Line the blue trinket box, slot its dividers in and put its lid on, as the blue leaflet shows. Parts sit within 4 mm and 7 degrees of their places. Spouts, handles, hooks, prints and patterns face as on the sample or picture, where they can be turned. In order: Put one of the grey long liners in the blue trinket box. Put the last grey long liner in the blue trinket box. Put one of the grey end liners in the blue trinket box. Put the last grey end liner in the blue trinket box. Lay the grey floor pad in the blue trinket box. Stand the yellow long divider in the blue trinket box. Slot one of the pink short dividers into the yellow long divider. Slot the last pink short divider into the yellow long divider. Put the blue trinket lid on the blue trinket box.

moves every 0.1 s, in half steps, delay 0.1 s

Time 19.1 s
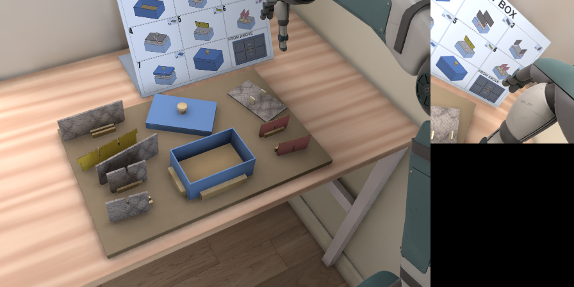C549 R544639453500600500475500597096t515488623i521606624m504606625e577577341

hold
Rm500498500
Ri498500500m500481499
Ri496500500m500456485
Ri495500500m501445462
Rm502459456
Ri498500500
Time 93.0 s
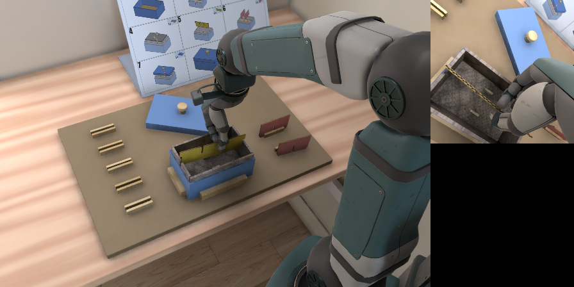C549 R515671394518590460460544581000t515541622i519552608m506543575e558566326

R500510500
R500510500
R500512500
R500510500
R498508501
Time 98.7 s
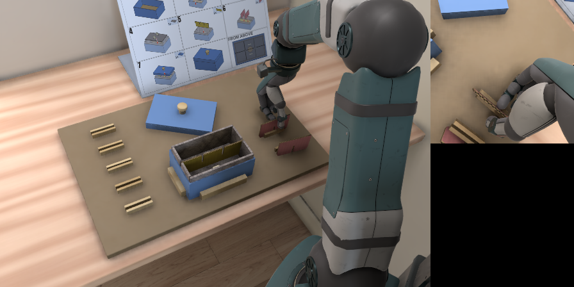C549 R550682423528580447462560570000t515533623i519552608m506543575e557575358

Rt502507499
Rt502507499
Rt502507498
Rt502507498
hold
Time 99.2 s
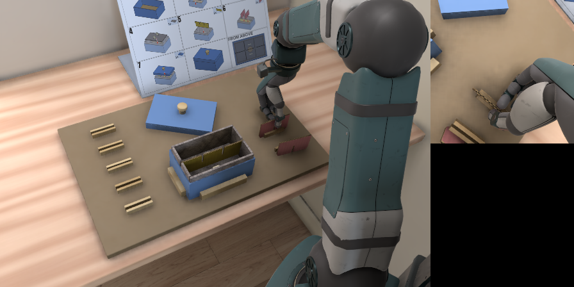C549 R550682423528580447462560570000t517541622i519553608m506543575e557575358

Rt501506499
Ri500499500
hold
Rt500505498
hold
R499502498
hold
R500500500
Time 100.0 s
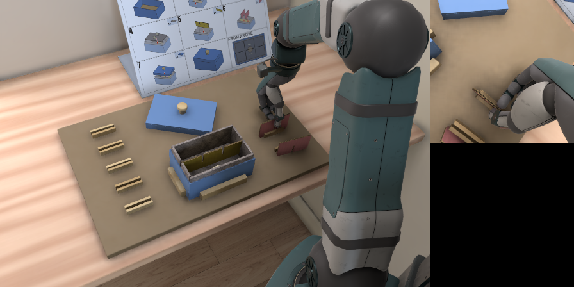C549 R549682423528580447462560570000t516542622i519553608m506543575e557575358

R500498500
R500488500
R500476500
R500456500
R500436500500498500500
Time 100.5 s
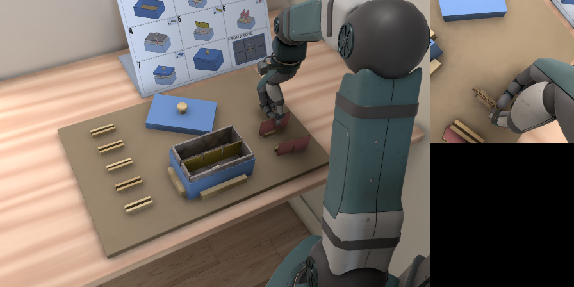C549 R549679423528580447462560570000t516542622i519553609m506543575e557574355

R497426497500496500500
R490426493500490500500
R476444482500476500500
R459468468500460500500
R443486458497446499500
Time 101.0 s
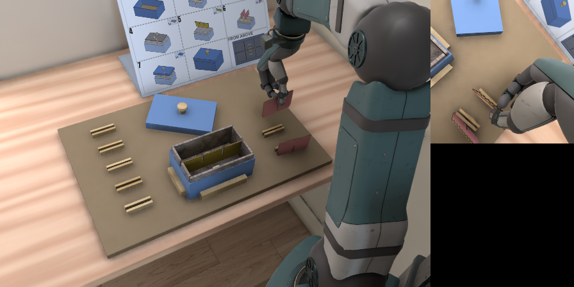C549 R546661421535580452453560565000t516542622i519553609m506543575e556570346

R438498451497436499500
R436504450500432500500
R434504447500432500500
R436502446500434500500
R436504446500434500500
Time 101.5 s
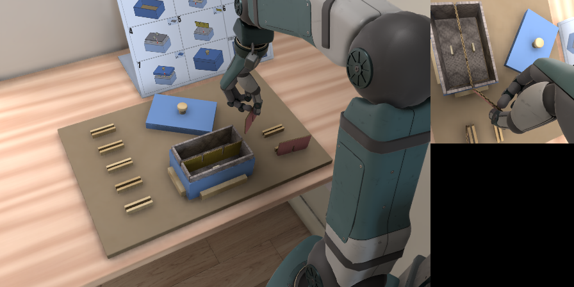C549 R531661409556580477426560530000t516542622i519553609m506543575e554569339

R436504446500432500500
R438504447500434500500
R441502448500436500500
R447502452499440498500
R459504464499456498500
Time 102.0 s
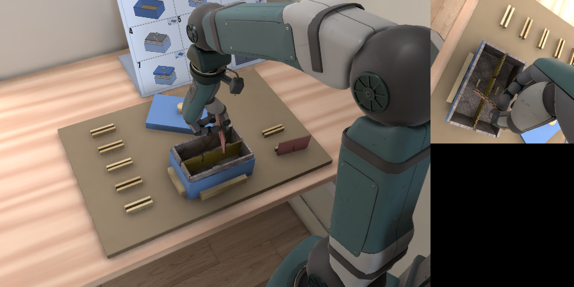C549 R512661395557580518424560476000t516542622i519553609m506543575e552567330

R475502479500472500500
R489502490500486500500
hold
hold
hold
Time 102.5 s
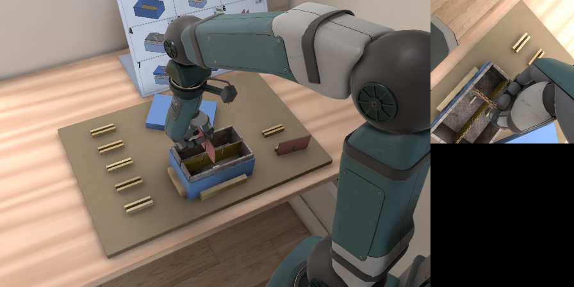C549 R507662391553580528430560462000t516542622i519553609m506543575e552567329

R498502501
R498508501
R499512503500502500500
R501514502
R500516500
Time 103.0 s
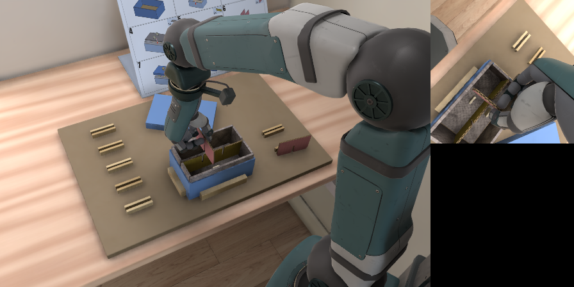C549 R507664391553580528429560463000t516542622i519553609m506543575e551567331

R500516500
R498516501
R497518499
R497518497
R497516497
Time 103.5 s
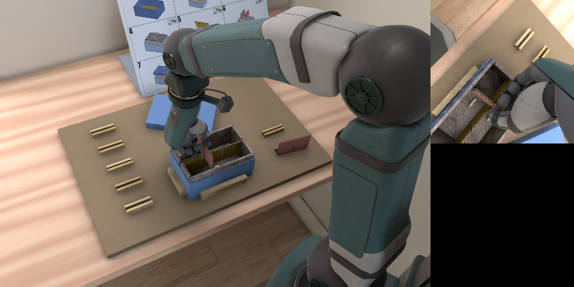C549 R507669391553580528429560463000t516542622i519553609m506543575e550568332

R497516499
R498514501
R500510500
R500506500
hold
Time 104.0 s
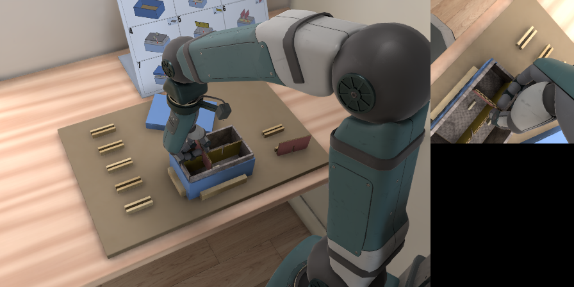C549 R506672391553580528429560463000t516542622i519553608m506543575e548568333

R500502500t504504499
hold
hold
Rt503497500
hold
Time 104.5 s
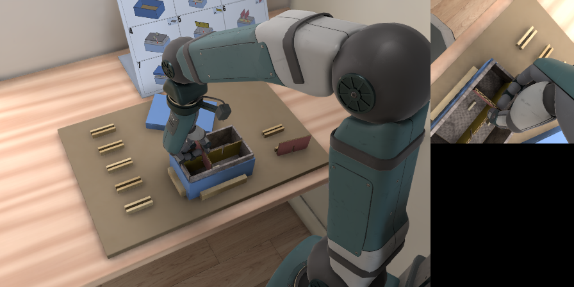C549 R506672391553580528429560463000t519541623i519552608m506543575e548568333

hold
Rt502498499i500501500
Rt502497500
Rt501496500
Rt501495501
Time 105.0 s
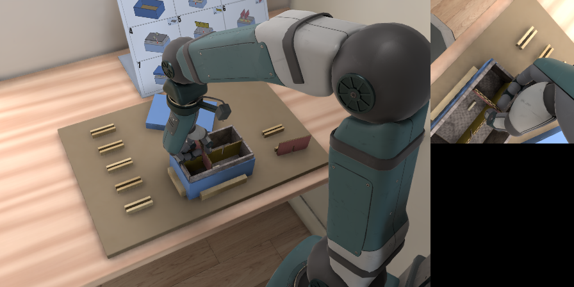C549 R506672391553580528429560463000t522537622i519552608m506543575e548568333

Rt500495501
Rt500495501
Rt499495500
Rt499496500
Rt499495500
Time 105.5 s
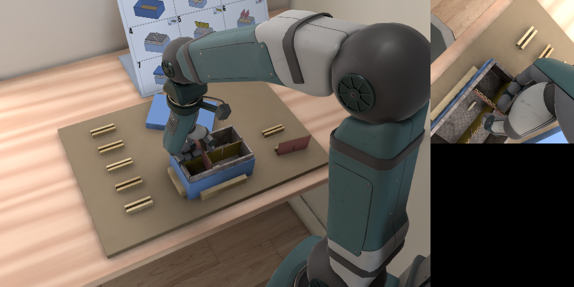C549 R506672391553580528429560463003t522530623i519552608m506543575e548568333

R500500500t498490500
R497496499
R497490499
R500478500t498498500
R505470502t497499501
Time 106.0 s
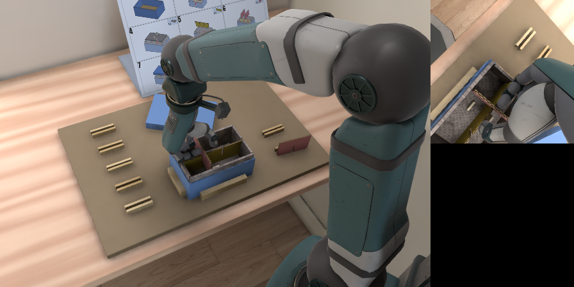C549 R506669391553580528429560463013t520520623i519553608m506543575e549568332

R518476510t497500501
R527488516500498500500t497500501
R525500515
R515510509
R508516503
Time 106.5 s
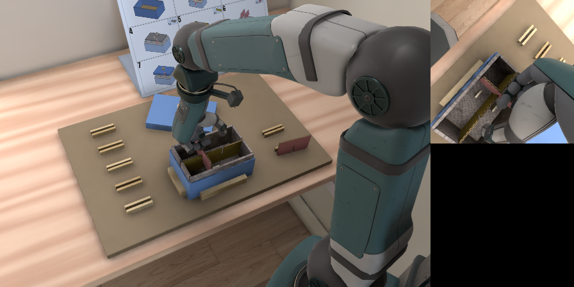C549 R511667394553580528430560462013t515520624i519552608m506543575e551567331

R503520503
R501522502
R501520502
R503514501
R503510501
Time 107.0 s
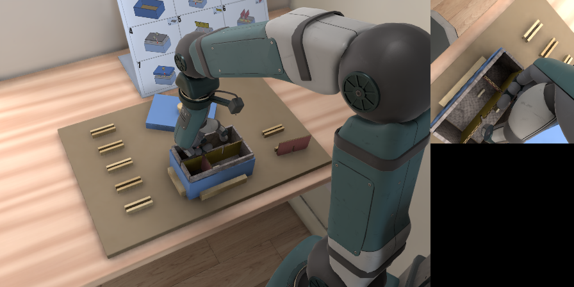C549 R512672394553580528430560462013t515520624i519552608m506543575e550568333

hold
hold
R500498500
R503492501500504500500
R514484507500514500500
R529480511500528500500
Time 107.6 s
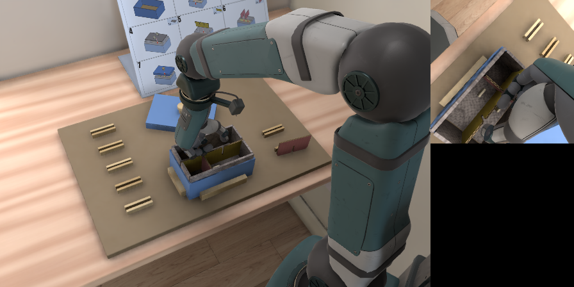C549 R512671394554580527429560464013t515520624i519553608m506543575e551568333

R546484519500544500500
R557492524500558500500
R564498526500564500500
R566500525500566500500
R567500527500568500500
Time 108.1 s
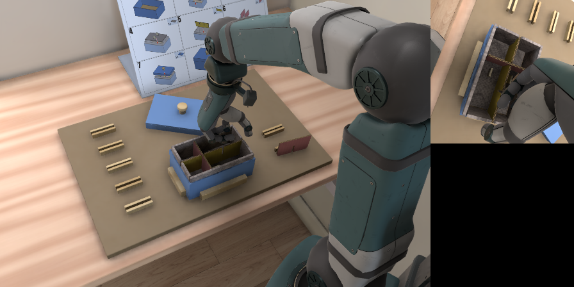C549 R527668399560580498420560502013t515520624i519553608m506543575e555567333

R567500527500566500500
R566500525500566500500
R566498525500566500500
R566498525500566500500
R566500525500566500500
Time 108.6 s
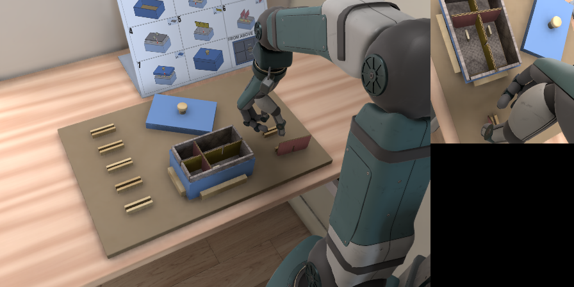C549 R545668404547580462438560549013t515520624i519553608m506543575e558568336

R563504522500562500500
R557510520502556499500
R542524516502542499500
R526536510500526500500
R511536504500512500500
